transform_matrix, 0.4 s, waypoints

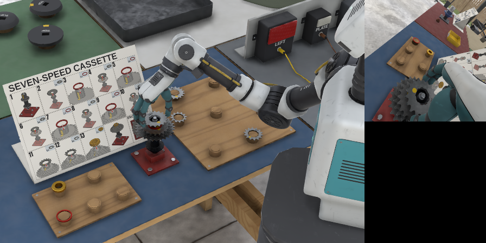R 512 -288 159, -3 8 -100, 67 74 4, 72, tips 15 3 124, 23 91 125, 6 91 125, -10 41 59, -22 41 53. Base. Camera 120 1005 1296, 18 -74 -65, -97 -26 3
matrix: -0.745 0.667 -0.030 0.512 0.663 0.745 0.078 -0.288 0.075 0.038 -0.996 0.159; gripper: 0.072; thumb: 0.015 0.003 0.124; index: 0.023 0.091 0.125; middle: 0.006 0.091 0.125; ring: -0.010 0.041 0.059; little: -0.022 0.041 0.053
base: 0.000 0.000 0.000

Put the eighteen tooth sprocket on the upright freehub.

matrix: -0.745 0.667 -0.031 0.511 0.663 0.744 0.078 -0.287 0.075 0.038 -0.996 0.157; gripper: 0.058; thumb: 0.015 0.009 0.124; index: 0.023 0.088 0.126; middle: 0.006 0.088 0.125; ring: -0.010 0.042 0.059; little: -0.021 0.041 0.053
